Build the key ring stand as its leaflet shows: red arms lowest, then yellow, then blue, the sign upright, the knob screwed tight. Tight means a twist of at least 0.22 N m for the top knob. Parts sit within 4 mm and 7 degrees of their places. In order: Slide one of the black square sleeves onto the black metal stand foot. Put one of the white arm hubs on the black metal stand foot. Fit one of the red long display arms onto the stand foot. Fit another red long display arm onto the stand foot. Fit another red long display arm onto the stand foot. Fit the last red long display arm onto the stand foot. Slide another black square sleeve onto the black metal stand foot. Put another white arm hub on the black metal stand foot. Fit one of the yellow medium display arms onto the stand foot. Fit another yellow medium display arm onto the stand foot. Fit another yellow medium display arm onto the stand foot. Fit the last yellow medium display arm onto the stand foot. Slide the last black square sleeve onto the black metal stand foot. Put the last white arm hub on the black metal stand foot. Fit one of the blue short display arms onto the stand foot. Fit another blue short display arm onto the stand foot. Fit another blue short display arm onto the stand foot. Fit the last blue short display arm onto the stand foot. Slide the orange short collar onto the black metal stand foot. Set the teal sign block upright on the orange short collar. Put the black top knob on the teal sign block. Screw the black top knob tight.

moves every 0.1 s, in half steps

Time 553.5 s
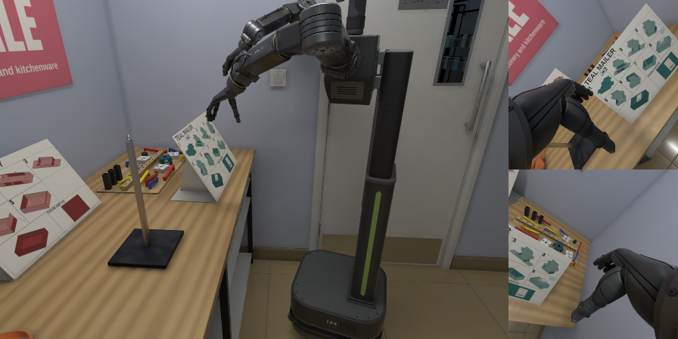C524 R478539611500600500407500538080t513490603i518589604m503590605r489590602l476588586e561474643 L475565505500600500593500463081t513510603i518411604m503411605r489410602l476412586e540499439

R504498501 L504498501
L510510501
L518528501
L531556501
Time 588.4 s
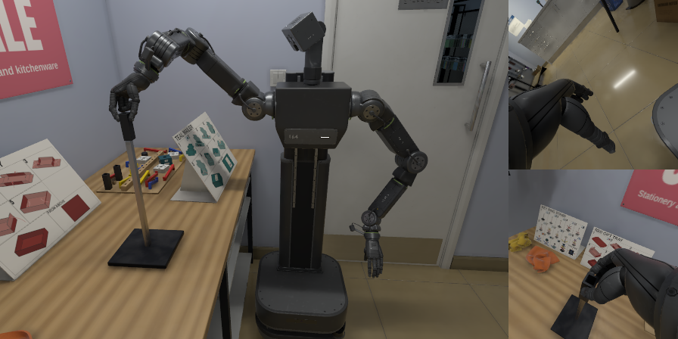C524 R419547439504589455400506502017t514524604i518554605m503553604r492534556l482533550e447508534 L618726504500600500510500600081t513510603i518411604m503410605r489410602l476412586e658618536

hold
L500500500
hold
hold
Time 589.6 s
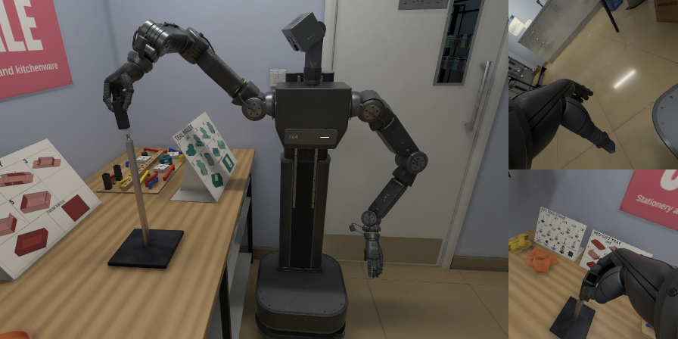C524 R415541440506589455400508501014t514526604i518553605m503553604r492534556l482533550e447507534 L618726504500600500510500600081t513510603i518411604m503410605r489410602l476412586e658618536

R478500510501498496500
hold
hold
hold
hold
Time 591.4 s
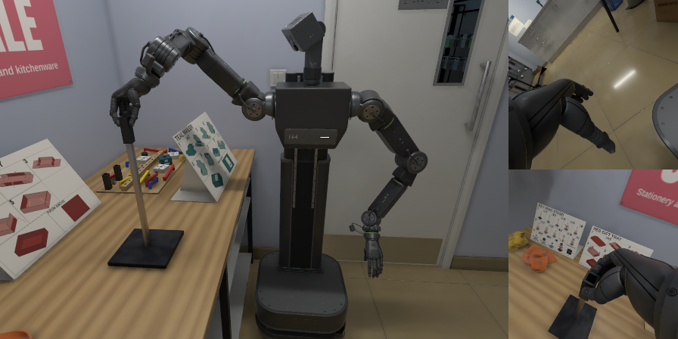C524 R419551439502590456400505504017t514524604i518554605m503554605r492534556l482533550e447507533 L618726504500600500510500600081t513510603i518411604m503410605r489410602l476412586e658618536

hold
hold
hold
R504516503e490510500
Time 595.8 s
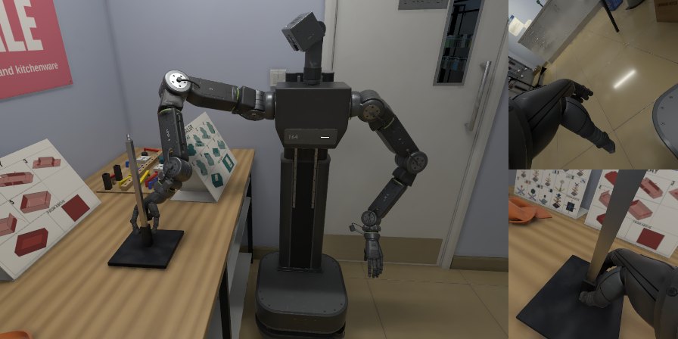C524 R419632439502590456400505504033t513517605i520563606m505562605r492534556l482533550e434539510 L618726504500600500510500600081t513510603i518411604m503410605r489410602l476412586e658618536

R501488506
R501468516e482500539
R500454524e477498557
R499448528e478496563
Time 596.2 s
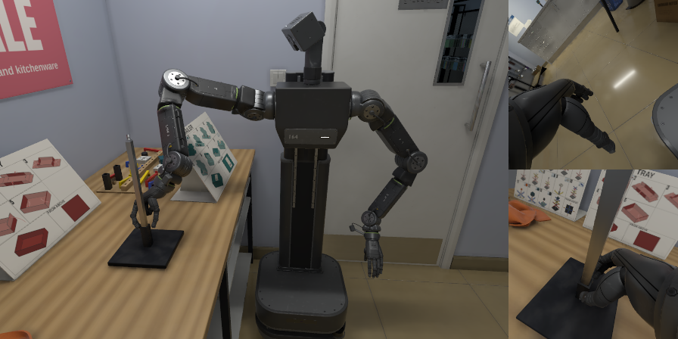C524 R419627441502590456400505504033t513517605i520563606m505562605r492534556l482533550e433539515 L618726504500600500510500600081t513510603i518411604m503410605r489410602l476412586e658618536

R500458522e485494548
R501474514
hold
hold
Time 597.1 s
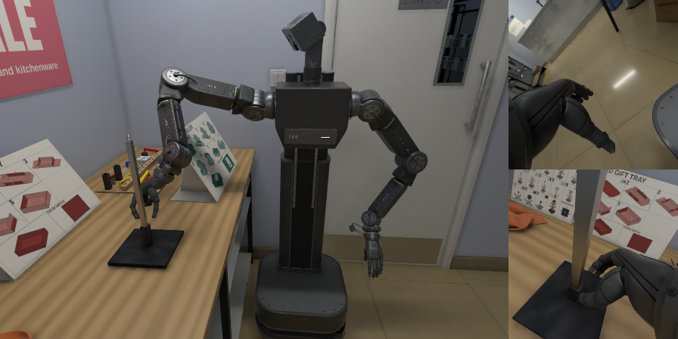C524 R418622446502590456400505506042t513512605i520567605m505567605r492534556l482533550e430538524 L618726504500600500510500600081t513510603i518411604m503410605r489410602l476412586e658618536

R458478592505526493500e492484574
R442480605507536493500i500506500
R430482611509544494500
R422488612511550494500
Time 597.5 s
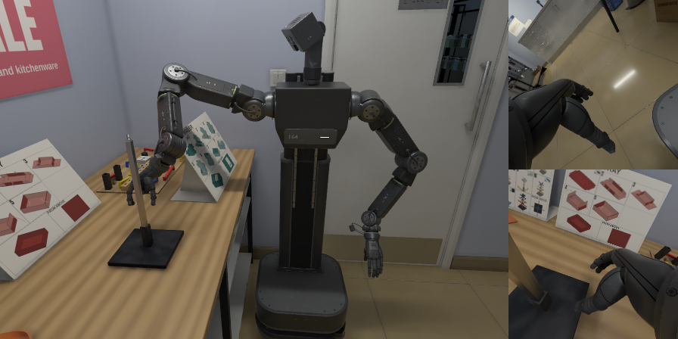C524 R410619461499591459403509523064t513501605i520577605m505578605r492534556l482533550e429535535 L618726504500600500510500600081t513510603i518411604m503410605r489410602l476412586e658618536

R420492609511552496500e513460531
R419496607511554498500e512466521
R421500607510554500500e512472514
R423504608510552500500
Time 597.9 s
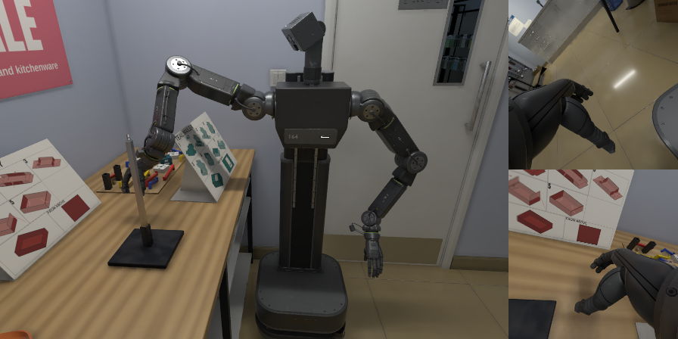C524 R397618478490593465414510549064t513501605i520578605m505578605r492534556l482533550e431529540 L618726504500600500510500600081t513510603i518411604m503410605r489410602l476412586e658618536

R427506608508552501500
R429508609508552501500
R432510611507554503500
R436512614509554504500
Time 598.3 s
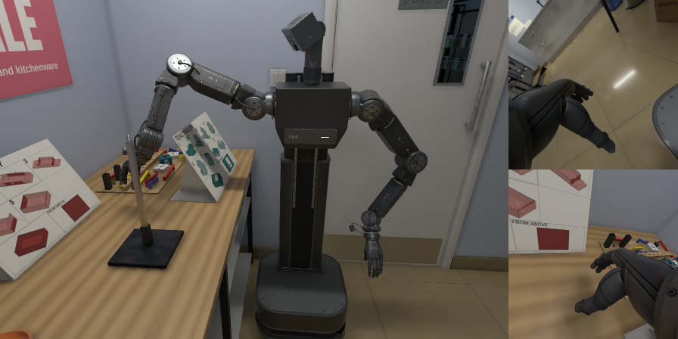C524 R385620495482594473431507572064t513501605i520578605m505578605r492534556l482533550e432528542 L618726504500600500510500600081t513510603i518411604m503410605r489410602l476412586e658618536

R441512619509554504500
R447512622509554504500e499502504
R452514627507552505500e499502504
R457514632507552505500
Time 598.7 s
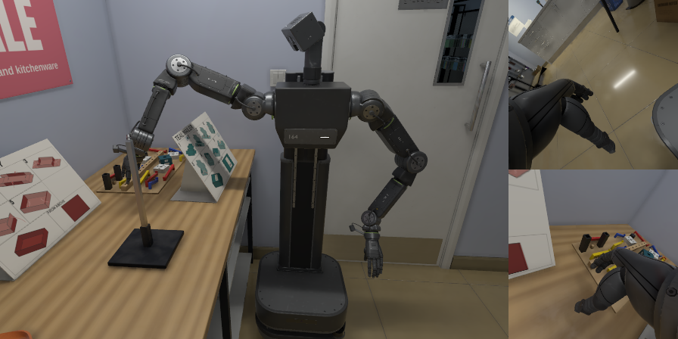C524 R377623515474595483454503589064t513501605i520578605m505578605r492534556l482533550e432529544 L618726504500600500510500600081t513510603i518411604m503410605r489410602l476412586e658618536

R464514638507552507500
R473514643507552507500
R483514647505552507500
R495514648505550507500
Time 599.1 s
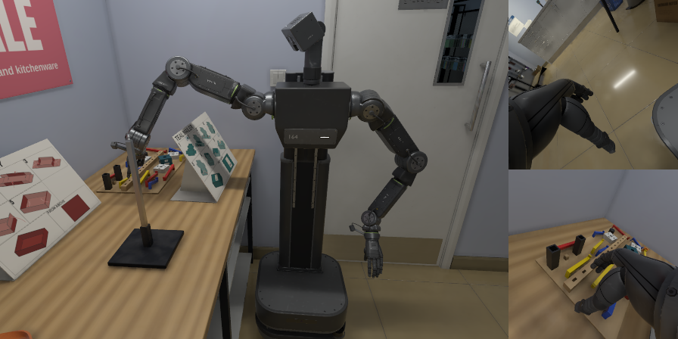C524 R372626537468595494481500598064t513501605i520578605m505578605r492534556l482533550e432530546 L618726504500600500510500600081t513510603i518411604m503410605r489410602l476412586e658618536

R506512650505548507500
R519508648503544507500
R532506644503540507500e506484481
R544504634500536508500e507482430
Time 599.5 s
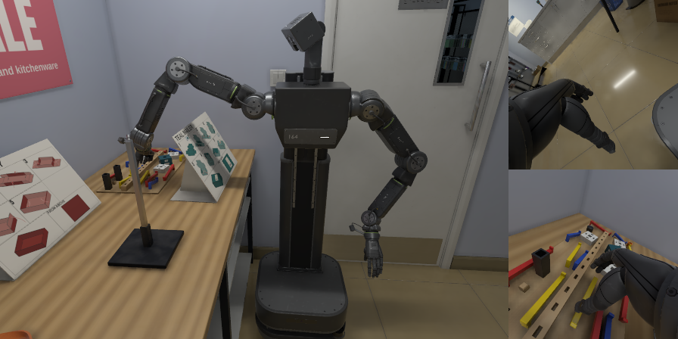C524 R374628561465594503505498600064t513501605i520578605m505578605r492534556l482533550e432529548 L618726504500600500510500600081t513510603i518411604m503410605r489410602l476412586e658618536

R550500621500532508500e506488403
R554494604500526508500e506498405
R554490590501520506500e505506420
R553490575501516506500e504510438
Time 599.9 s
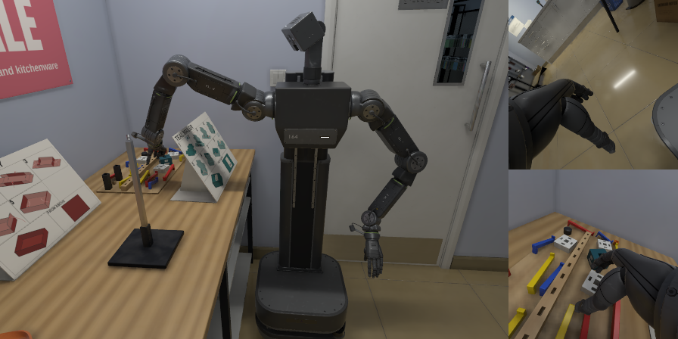C524 R382628579462592509520499598064t513501605i520578605m505578605r492534556l482533550e433527533 L618726504500600500510500600081t513510603i518411604m503410605r489410602l476412586e658618536

R548492558499512504500e503512452
R535494539e502510468
R522496522e501506482
hold
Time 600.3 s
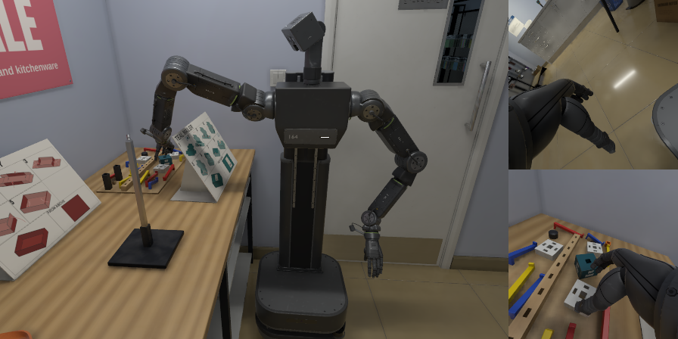C524 R389627586461591510525500597064t513501605i520578605m505578605r492534556l482533550e433529527 L618726504500600500510500600081t513510603i518411604m503410605r489410602l476412586e658618536

R506498503
R502498500
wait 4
R502500498
hold
hold
hold
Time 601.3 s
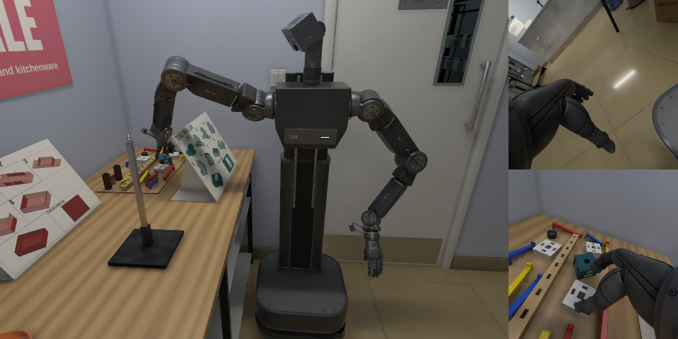C524 R389628586461592510526500597064t513501605i520578605m505578605r492534556l482533550e433529527 L618726504500600500510500600081t513510603i518411604m503410605r489410602l476412586e658618536

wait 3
R496518497
R495538495
R493560495
R494570497
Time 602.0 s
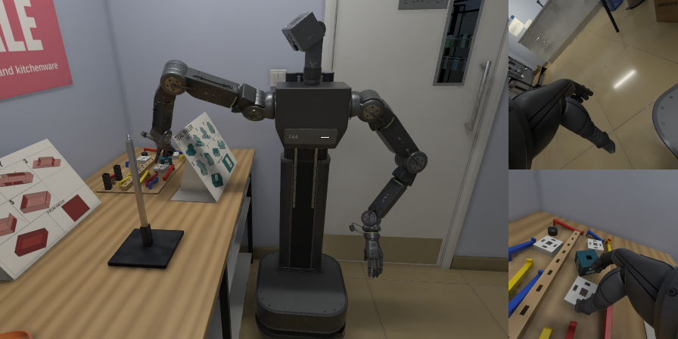C524 R388632586461592511526500597064t513501605i520578605m505578605r492534556l482533550e431534526 L618726504500600500510500600081t513510603i518411604m503410605r489410602l476412586e658618536

R496566499
R500552500
R504532503
hold
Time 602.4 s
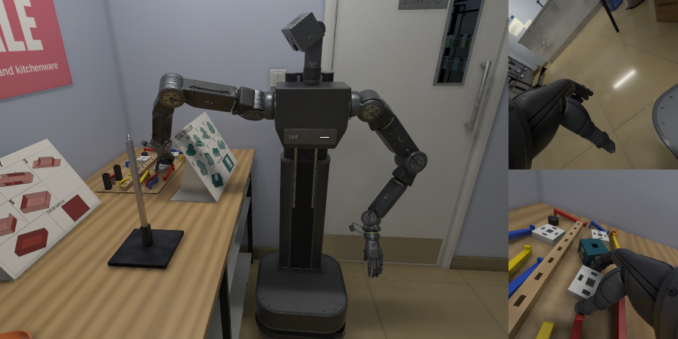C524 R387642585461592511526500597064t513501605i520578605m505578605r492534556l482533550e429544523 L618726504500600500510500600081t513510603i518411604m503410605r489410602l476412586e658618536

hold
hold
R502500500
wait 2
Rt501507500i498494500m498494500
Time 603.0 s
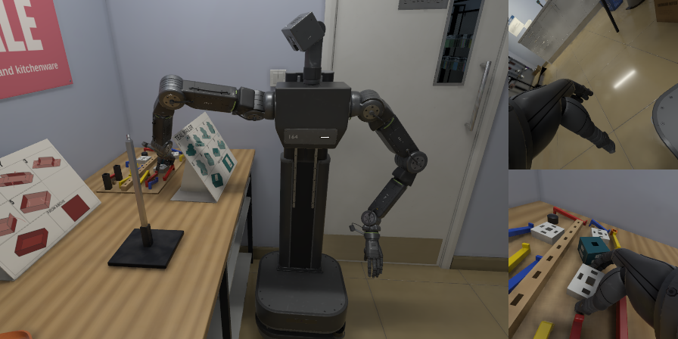C524 R388642585461592510526500597064t513501605i520578605m505578605r492534556l482533550e429545523 L618726504500600500510500600081t513510603i518411604m503410605r489410602l476412586e658618536

Ri498493500m498493500
Rm499494500
Ri499497500
Rt500503500i499496500m500497500
Rt500505500i499495500m500496500
Rt500507500i499494500m500496500
Rt500508500m500496500
Rt501510500i500494500m500496499
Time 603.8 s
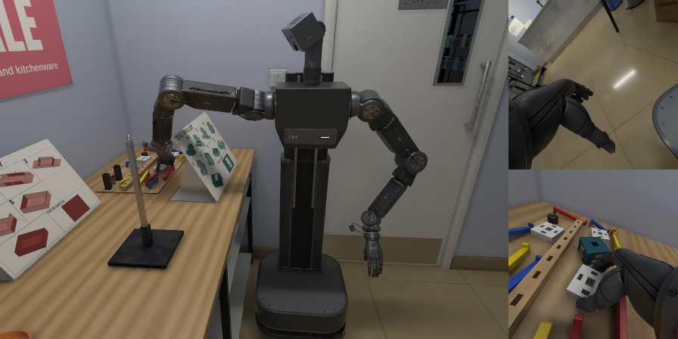C524 R388642585461592510526500597052t514506605i517571605m503571605r492534556l482533550e429545523 L618726504500600500510500600081t513510603i518411604m503410605r489410602l476412586e658618536

Rt501511499
hold
hold
R500478500
R500454498
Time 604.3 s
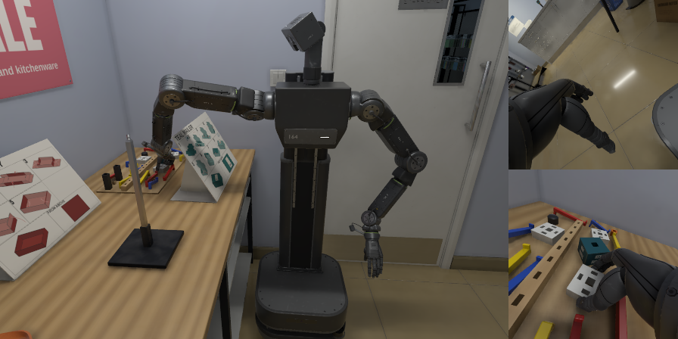C524 R387641585461592510525500597052t514507604i517571605m503571605r492534556l482533550e429544523 L618726504500600500510500600081t513510603i518411604m503410605r489410602l476412586e658618536

R503422494502498498500t499501500i501500500m501500500e522436492
R505396487503494494500t499502501e532414490
R510380469504490489500t498504501e547394488
R514374450505488487500t499506501i500498499
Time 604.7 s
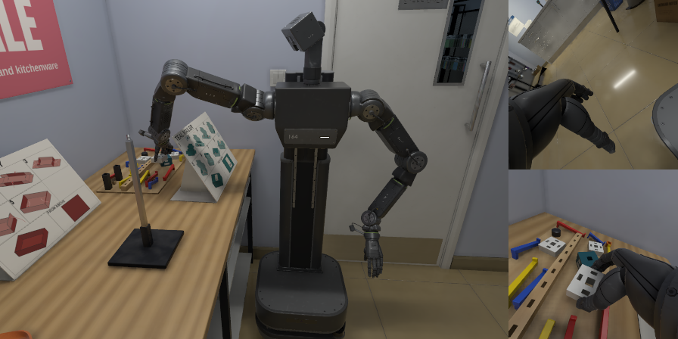C524 R388625582464593510522497598053t512506605i518572605m504572605r492534556l482533550e433532521 L618726504500600500510500600081t513510603i518411604m503410605r489410602l476412586e658618536

R520380428505484487500t499508500m499498500
R522390415504482489500t500509499i499496499m499496500
R524408415502480490500
R523428421502482490500e564426496
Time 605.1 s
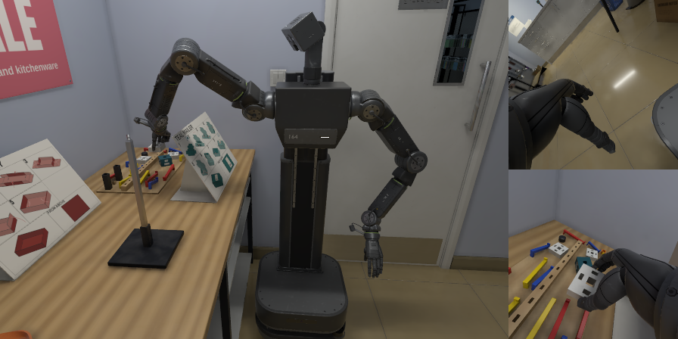C524 R391609569469595509512495599052t512507605i517572604m503572606r492534556l482533550e445515517 L618726504500600500510500600081t513510603i518411604m503410605r489410602l476412586e658618536

R524444427500482490500e552422559
R525448421500480492500i500498502m501498500e540418654
R526440407497472493500i501496502m501497499e532434722
R526428395496464497500i501494502m501495499e525466726
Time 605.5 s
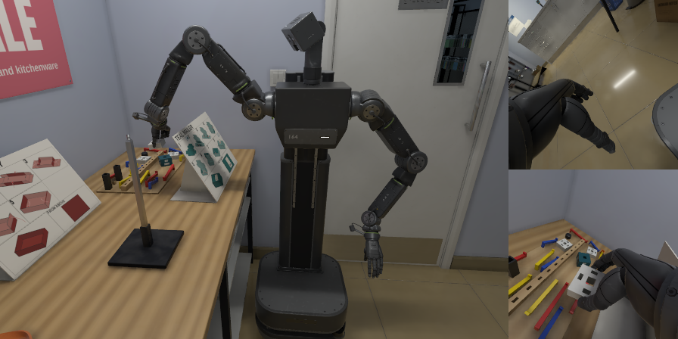C524 R396601556474597505500495600052t512508604i518573606m504573605r492534556l482533550e452502534 L618726504500600500510500600081t513510603i518411604m503410605r489410602l476412586e658618536

R526422385496460499500i501492501m501493498e520496687
R529422379496456499500i500491499m500492498e513512635
R533424376494452499500i499495499m500491498e511514592
R535428378492450499500e509510561
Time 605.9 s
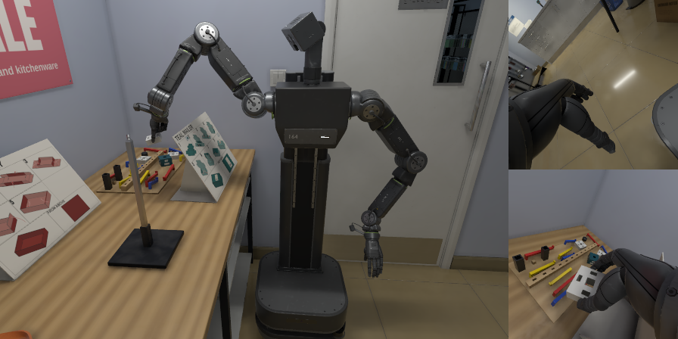C524 R401589536475597496476497597052t512506604i518570606m504570604r492534556l482533550e456502559 L618726504500600500510500600081t513510603i518411604m503410605r489410602l476412586e658618536

R536430383492450499500e507508538
R535434389492448499500e506504523
R532436392492448499500
R532438396490448498500
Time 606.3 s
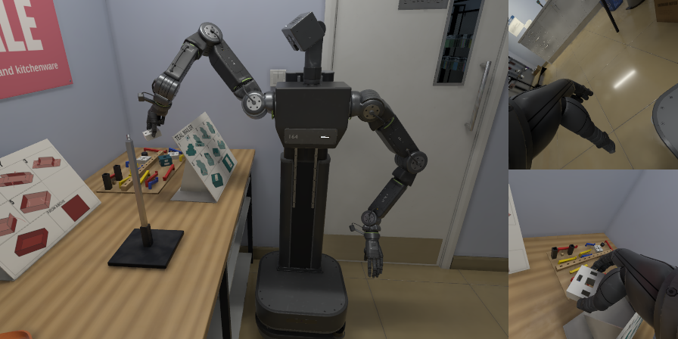C524 R406579519479597486450501587052t512506604i518570606m504570604r492534556l482533550e457502564 L618726504500600500510500600081t513510603i518411604m503410605r489410602l476412586e658618536

R529440398490448498500
R527442399490448500500
R525444401490448500500
R522444402489448502500
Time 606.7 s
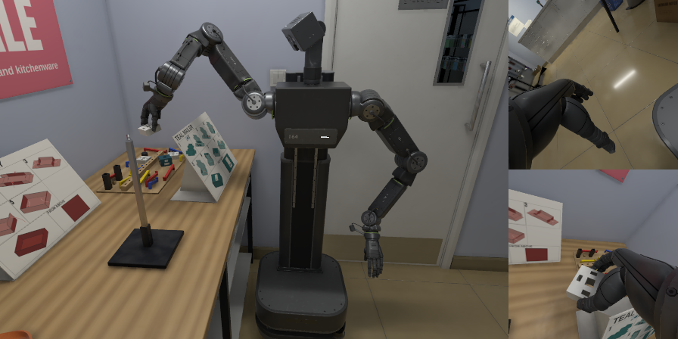C524 R410570502484596477428505569052t512506604i518570606m504570604r492534556l482533550e457502564 L618726504500600500510500600081t513510603i518411604m503410605r489410602l476412586e658618536

R522444402491448502500
R519444398491448502500
R518446395491448504500
R513446388491448504500
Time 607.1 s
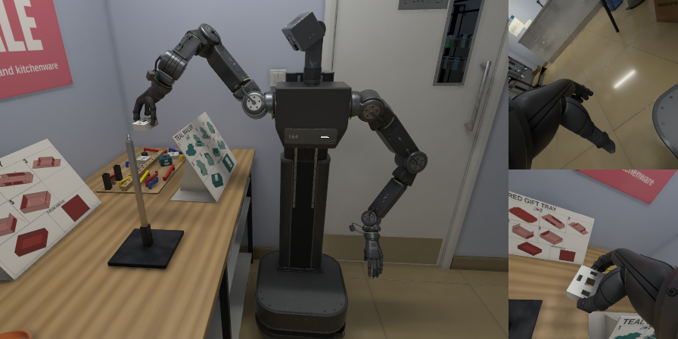C524 R413561486491595470412506547052t512506604i518570606m504570604r492534556l482533550e455503562 L618726504500600500510500600081t513510603i518411604m503410605r489410602l476412586e658618536

R510446382491448506500e476508457
R506450373491450506500e474508442
R500452368490454508500e476508430
R495460373490460508500e478508425
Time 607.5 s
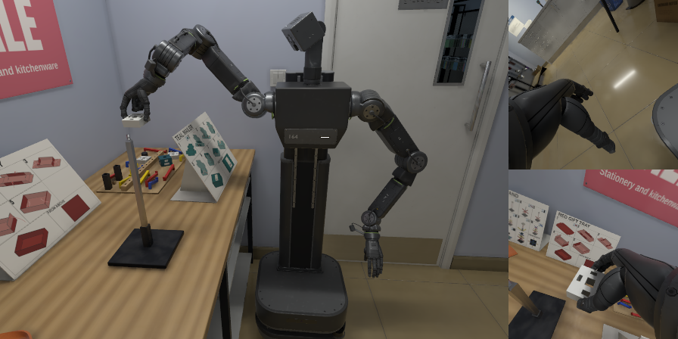C524 R413553467496594465402504522052t512506604i518570606m504570604r492534556l482533550e451504553 L618726504500600500510500600081t513510603i518411604m503410605r489410602l476412586e658618536

R493468385492468509500
R494476403493476507500
R494482424495484507500
R496488446495490505500e487512461
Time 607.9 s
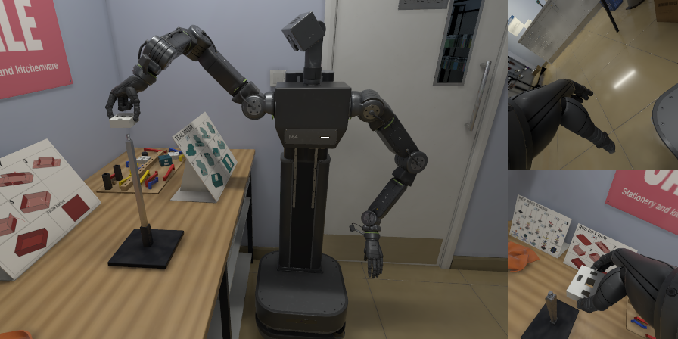C524 R411550451497593463400501509052t512506604i518570606m504570604r492534556l482533550e449505542 L618726504500600500510500600081t513510603i518411604m503410605r489410602l476412586e658618536

R498494469
hold
R499498496
hold
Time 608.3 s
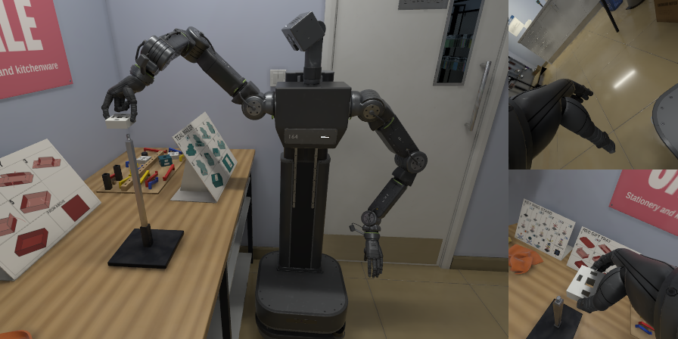C524 R411550448497592461400500507052t512506604i518570606m504570604r492534556l482533550e447507539 L618726504500600500510500600081t513510603i518411604m503410605r489410602l476412586e658618536

hold
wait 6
R501496504
hold
hold
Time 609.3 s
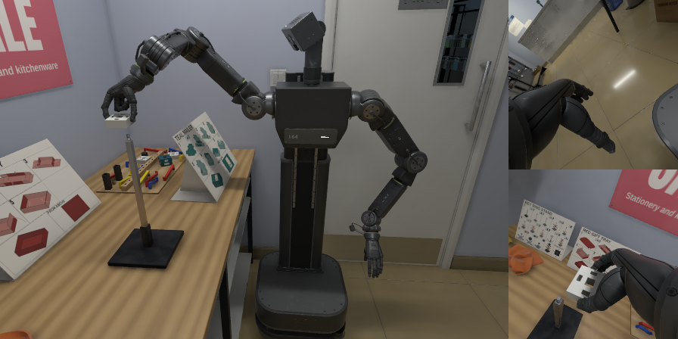C524 R411549449497592461400500507052t512506604i518570606m504570604r492534556l482533550e447507539 L618726504500600500510500600081t513510603i518411604m503410605r489410602l476412586e658618536

hold
hold
R512502492496500499500
R520504481494502499500
R526506472492502499500
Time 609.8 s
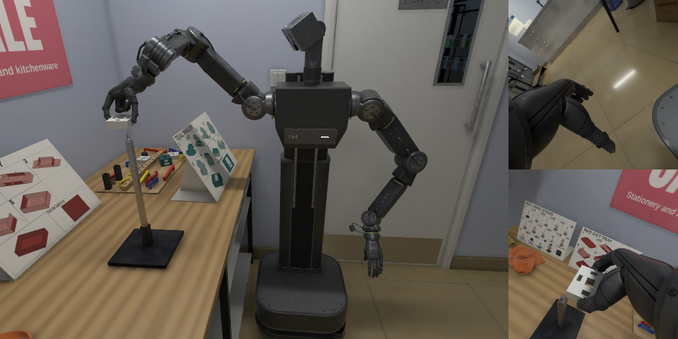C524 R413550447497591459400500508052t512506604i518570606m504570604r492534556l482533550e447506539 L618726504500600500510500600081t513510603i518411604m503410605r489410602l476412586e658618536

R529506467492502499500e500504476
R531506467490502498500e492512476
R529506467490502498500e492512476
R523512474492502500500
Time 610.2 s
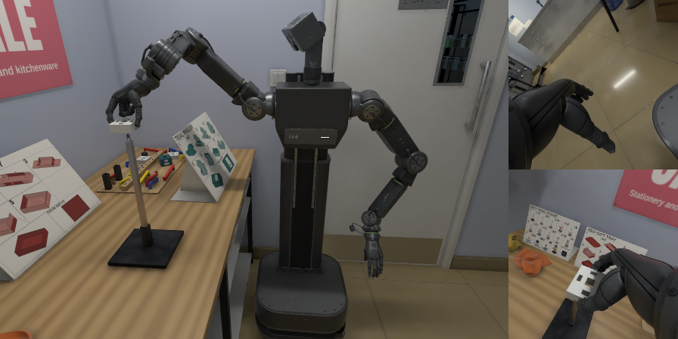C524 R417551441497589455400501509052t512506604i518570606m504570604r492534556l482533550e447507535 L618726504500600500510500600081t513510603i518411604m503410605r489410602l476412586e658618536

R517520483494502499500
R512530490
R507538497
R502540500498500500500
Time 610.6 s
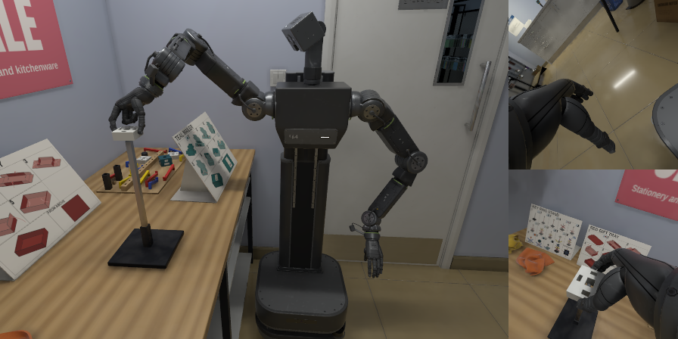C524 R419556439497589454401502510052t512506604i518570606m504570604r492534556l482533550e446508532 L618726504500600500510500600081t513510603i518411604m503410605r489410602l476412586e658618536

R502536502
R502524502
hold
Ri500501499m499502501
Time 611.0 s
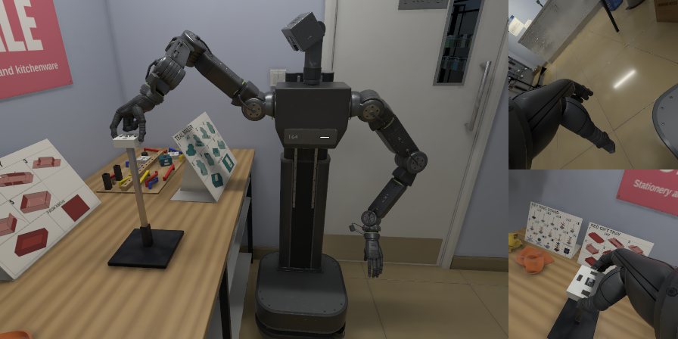C524 R418560439497588453400502510052t512506604i518570606m504570604r492534556l482533550e445509532 L618726504500600500510500600081t513510603i518411604m503410605r489410602l476412586e658618536

Rm499503502
Ri500501499m498503503
Ri499499499m499499502
R500500502i499496500m500496500
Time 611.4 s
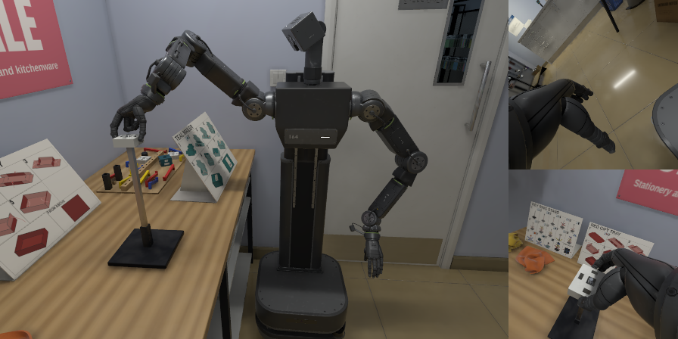C524 R419560439497588453400502510053t512508604i517574604m502574607r492534556l482533550e445510532 L618726504500600500510500600081t513510603i518411604m503410605r489410602l476412586e658618536

R500516502i500493501m501493498
R502536502
R504562503i501497501
R504582503i500497500m500496499
